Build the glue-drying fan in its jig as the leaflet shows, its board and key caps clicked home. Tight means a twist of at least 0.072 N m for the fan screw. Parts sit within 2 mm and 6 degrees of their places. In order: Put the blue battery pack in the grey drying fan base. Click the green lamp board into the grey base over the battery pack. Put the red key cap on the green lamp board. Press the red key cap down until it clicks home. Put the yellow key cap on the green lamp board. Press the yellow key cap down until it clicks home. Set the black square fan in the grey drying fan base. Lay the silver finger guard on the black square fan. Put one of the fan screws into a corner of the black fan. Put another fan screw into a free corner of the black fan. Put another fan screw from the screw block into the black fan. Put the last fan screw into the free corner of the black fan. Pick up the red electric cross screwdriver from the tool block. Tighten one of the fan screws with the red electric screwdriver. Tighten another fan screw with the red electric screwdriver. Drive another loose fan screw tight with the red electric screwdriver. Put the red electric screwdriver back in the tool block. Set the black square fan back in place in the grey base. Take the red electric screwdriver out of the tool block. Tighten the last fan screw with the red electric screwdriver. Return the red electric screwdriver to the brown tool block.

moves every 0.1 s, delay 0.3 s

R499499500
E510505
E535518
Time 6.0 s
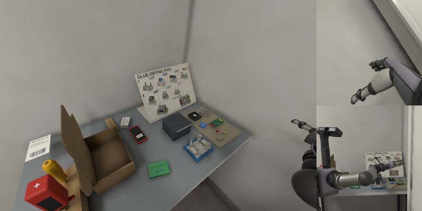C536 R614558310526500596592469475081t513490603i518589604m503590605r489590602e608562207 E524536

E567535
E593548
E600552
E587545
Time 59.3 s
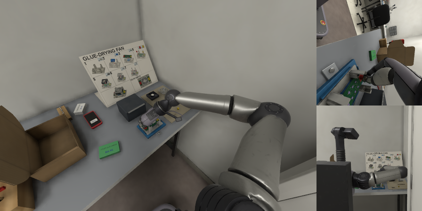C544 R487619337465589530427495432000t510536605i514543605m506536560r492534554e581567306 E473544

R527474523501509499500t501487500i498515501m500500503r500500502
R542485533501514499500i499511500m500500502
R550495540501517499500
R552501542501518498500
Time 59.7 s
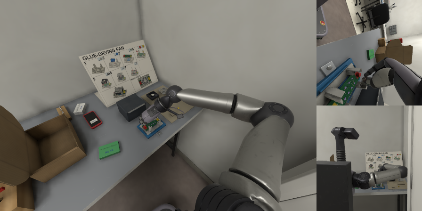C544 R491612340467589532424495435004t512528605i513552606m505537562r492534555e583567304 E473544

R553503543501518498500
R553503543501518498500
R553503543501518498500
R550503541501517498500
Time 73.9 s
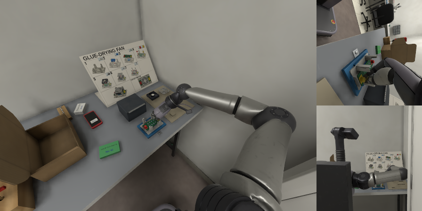C544 R501620349468589534427500432000t507541603i514540605m505538554r492537547e584569304 E473544

Rt507507498i502490496
R499496499t506496501i499504501m500499502r500498503
Rm500498505r500498505
Rm500499506r500498506
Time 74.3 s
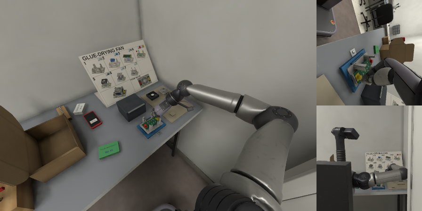C544 R501616349469589534426500432000t507540603i515538604m505538554r492537547e584568303 E473544

Rt506504499i500497499m500500501r499500500
R499494500t506502500i500500501r500501498
R499479501500502500500t505487503i499515504m499500500r500500499
R498467507499507499500t505468503i498531504m500500504r500499504
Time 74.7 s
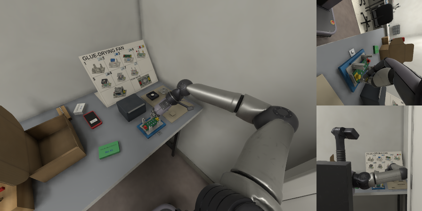C544 R501616349469589534427500432000t507538603i515539604m505537559r492534552e584568303 E473544

R496466519497518499500t503463502i499539502m500500505
R495474531496529498500t502470499i500526499r500500504
R493482539495536498500i500515497r500500502
R493487543495538498500
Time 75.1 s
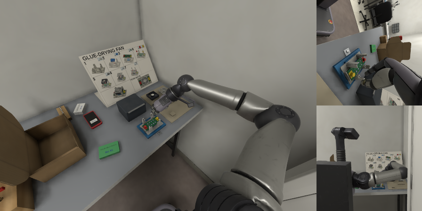C544 R501607352472589535421500438026t511513606i513567608m505537561r491534554e583566303 E473544

R493490543495538499500t501498499e482484510
R494494543495539499500i499504498e479484511
R494499543495539500500
R494504543496539500500i500503498
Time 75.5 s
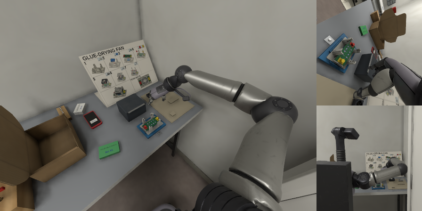C544 R499603366490592537403499476048t512497605i513578607m505537562r491534556e578560306 E473544

R494508542496539501500i500503498
R494512542496539502500i500503498
R495515542496539502500i500504498
R495516541496537502500i500504498
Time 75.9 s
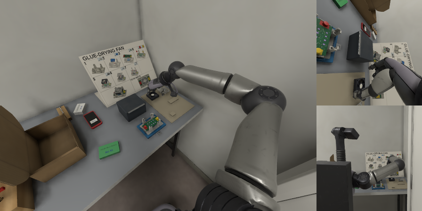C544 R498603380506595532402499522047t513497604i513577607m505537562r491534556e569554310 E473544

R495514538496535502500
R496514532497530502500e460503512
R497516523498522501500
R499516514499513501500
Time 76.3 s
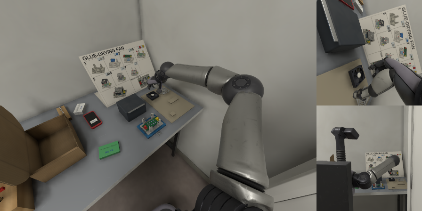C544 R497609394516596521421500561047t513497604i513578607m505537562r491534556e554550314 E473544

R499511506500506500500
hold
R500501499
hold
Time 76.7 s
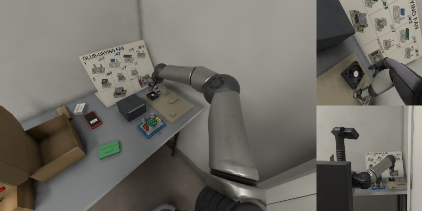C544 R496614400518597515435500576047t513497604i513578607m505537562r491534556e546553317 E473544

hold
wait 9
R494509497
R490519496500499500500
R490524497500498500500
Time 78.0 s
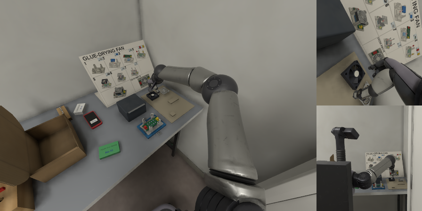C544 R496614400518597516435500576047t513497604i513578607m505537562r491534556e545553317 E473544

R494521499
R499514500
hold
R500501499
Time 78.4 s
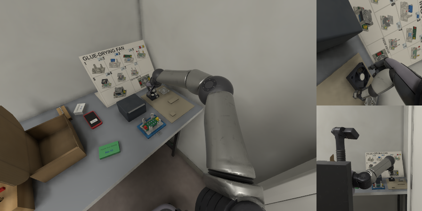C544 R494621400518597516434500575047t513497604i513578607m505537562r491534556e543555318 E473544

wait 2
Rt500507500i500503498
Ri500503498
Rt500506500i500503498
Rt500506500i500503498
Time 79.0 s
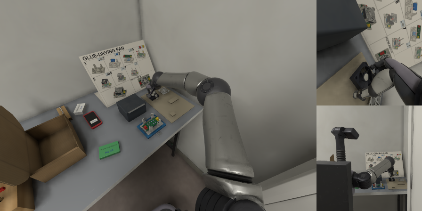C544 R494623400518597516434500575047t513498604i513578607m505537562r491534556e543556319 E473544

Rt500505500i500503498
Rt500501501i500506499
Rt500504501i500501500m500500499r500500499
Rt500509500i500496501m500500497r500500497
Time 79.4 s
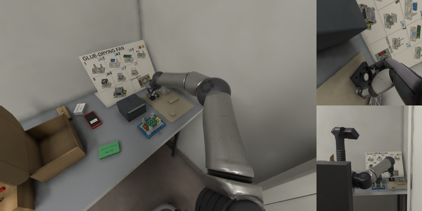C544 R494623400518597516434500575040t513505604i513578607m505537562r491534556e543556319 E473544

Rt500510499i500494501
Rm500500497
Ri500493501m500500497r500500498
Ri500492501r500500498
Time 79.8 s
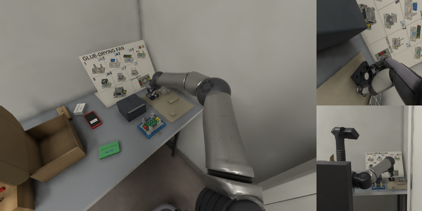C544 R494623400518597516434500575036t513509605i513579607m505537559r491534553e543556319 E473544

Rt501507500m500500497r500500498
Rt501508500r500500498
R500496498
R501485497m500500498r500501498
R503473493
R511469478
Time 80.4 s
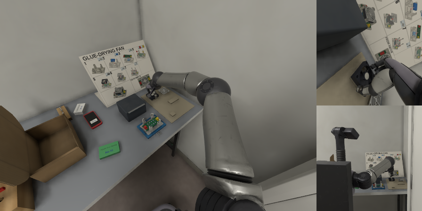C544 R494623400518597516434500575036t513509605i513578607m505537555r491534550e543556319 E473544

R520473462m500501499r500501498e537468478
R526481449e545467472
R528487443e547471468
R524490440e543475466
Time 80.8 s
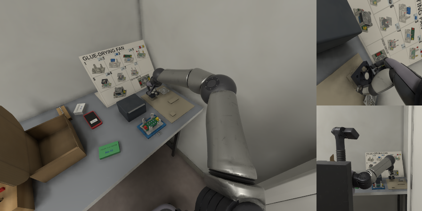C544 R496615396518597516434500575036t513509605i513578607m505537554r491535548e549548315 E473544

R517491438e538478466
R504491437e527479469
R491491437e515480474
R480491439
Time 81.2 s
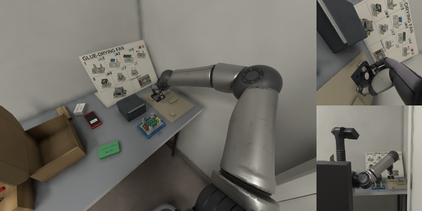C544 R505611378518597517434499575036t513509605i513578607m505538553r491536547e564539304 E473544

R475492441
R474494447499499500500
R478497455
R484505469
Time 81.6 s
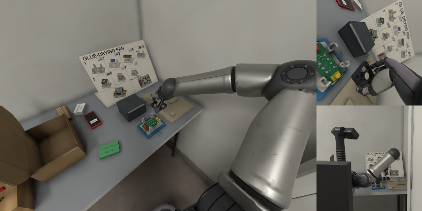C544 R502608357518597516434499575036t513509605i512578607m505538553r491536547e567532296 E473544

R491511482
R496512492
hold
R499502499
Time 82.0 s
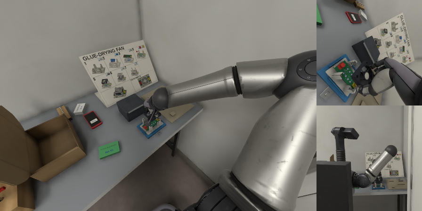C544 R496608344518597516433500574036t513509605i513578607m505538553r491536547e564528294 E473544

hold
hold
hold
hold
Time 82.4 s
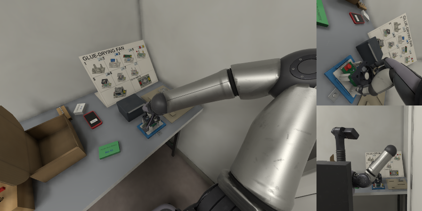C544 R495610342517597516433500574036t513509605i512578607m505538553r491536547e563528295 E473544

hold
R499500500
hold
hold
R499499500
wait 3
Rt499508499r500501500
hold
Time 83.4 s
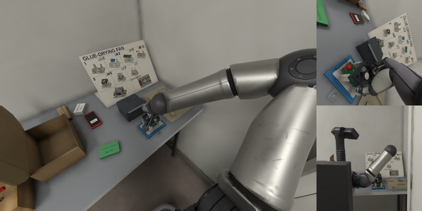C544 R495610343517597516433500574036t513509605i512578607m505538553r491536547e563528295 E473544

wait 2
R500500499500500499500
R500502499499499499500
R501505499498499499500
R500506499
